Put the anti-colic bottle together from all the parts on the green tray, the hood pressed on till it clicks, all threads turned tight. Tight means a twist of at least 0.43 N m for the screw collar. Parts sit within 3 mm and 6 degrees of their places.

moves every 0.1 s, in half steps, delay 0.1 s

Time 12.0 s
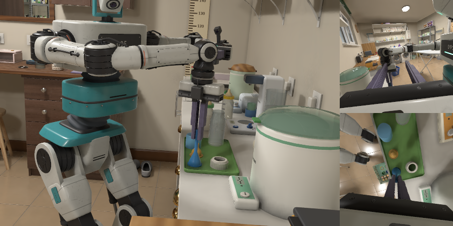C514 R531589520500600500591500458009e460530496 L532530570457500410410500543064e533529701

R495452514520500490500
R492458516531500488500
R490462517532500486500
R491462521532500486500
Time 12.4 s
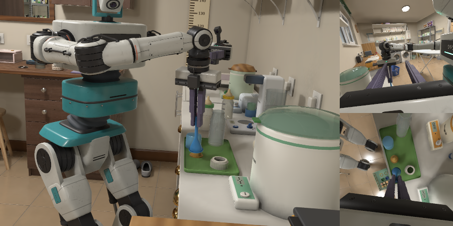C514 R530579523508598516591500458009e456528491 L532530570457500410410500543064e533529701

R491462521534500485500
R491460519534500485500
R491460519534500485500
R490460520534500485500
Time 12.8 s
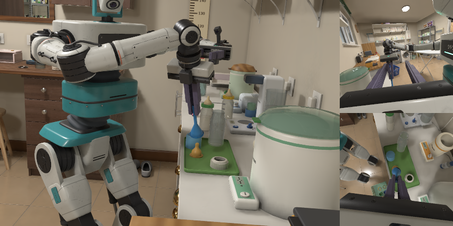C514 R528570527519590539590500457009e447532485 L532530570457500410410500543064e533529701

R490458520534498485500
R490458517534498485500
R490458517534500485500
R490456517534500485500
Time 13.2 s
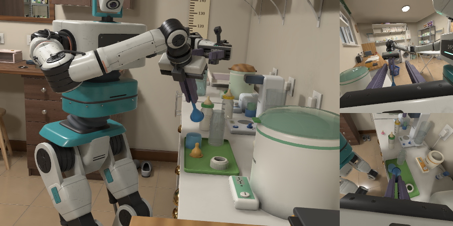C514 R525561531528575560591500458009e439538481 L532530570457500410410500543064e533529701

R490456517534500485500
R490456517534500485500
R490456517534500485500
R489454515534500485500
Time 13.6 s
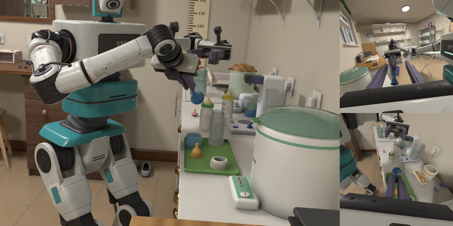C514 R523551535536554576590500457009e432546479 L532530570457500410410500543064e533529701

R489454515534498485500
R488454514532498486500
R488454514534500485500
R489454513534500485500 L496500495
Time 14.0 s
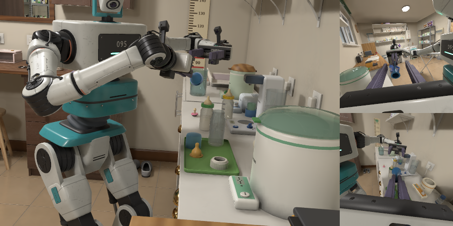C514 R521541538540529587591500458009e427554479 L532530570457500410410500543064e533529701

R488456511531500485500 L493500483500498503500
R490460510528500487500 L490500475
R490470507523500491500 L490500475
R495482504515500494500 L493500483
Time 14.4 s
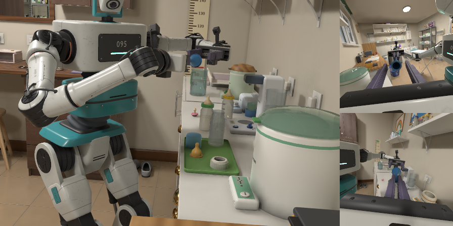C514 R518532540543505590590500457009e423562482 L530530567458500409409499542064e534530700

hold
R500496503
L500500500
R500500500
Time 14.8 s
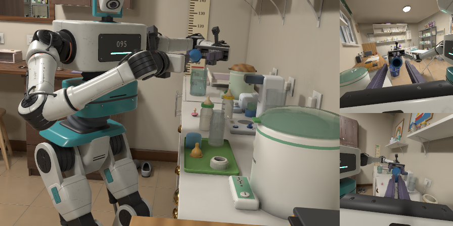C514 R518530541543500590590500457009e422565483 L529530565458500409409499542064e536530698

hold
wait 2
L493500487502500499497
L487500475
L484500475499502498500
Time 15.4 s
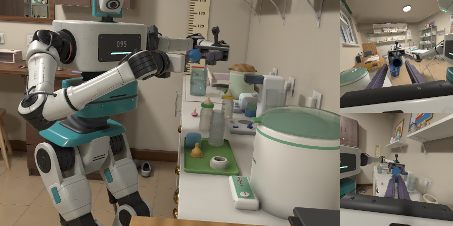C514 R518530541543500590590500457009e422565483 L529530564458500409409499542064e536530698

L490500483499500498497
L496500491
L498500494500500500497
hold
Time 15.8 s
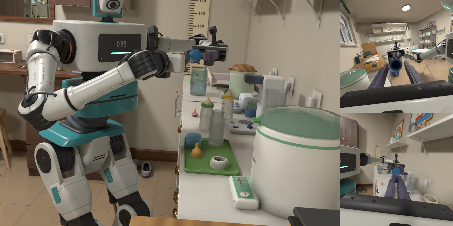C514 R518530541543500590590500457009e422565483 L526530560458500409409500542058e539531695

L500502497500500500497
hold
L500500500500500500497
hold
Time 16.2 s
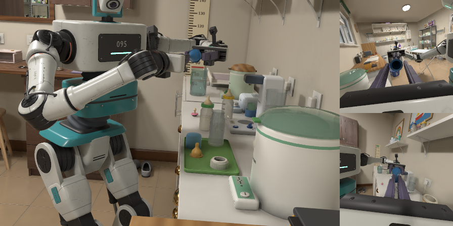C514 R518530541543500590590500457009e422565483 L526530559458500409409500542052e540531694

L500500500500500500497
hold
L500500500500500500497
hold
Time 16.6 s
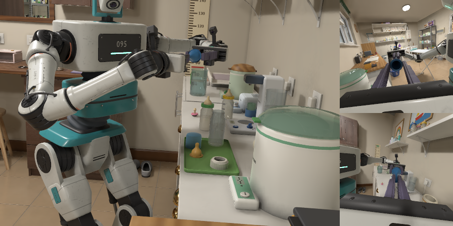C514 R518530541543500590590500457009e422565483 L526530559458500409409500542046e540531694

L500500500500500500497
hold
R500500500500500500522
hold
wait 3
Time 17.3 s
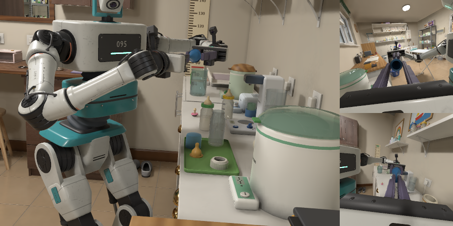C514 R518530541543500590590500457012e422565483 L526530559458500409409500542043e540531694

hold
R498500497 L502500503
R492502479498502501500 L510502517506500498500
R483504460494508502500 L518506531512500496500
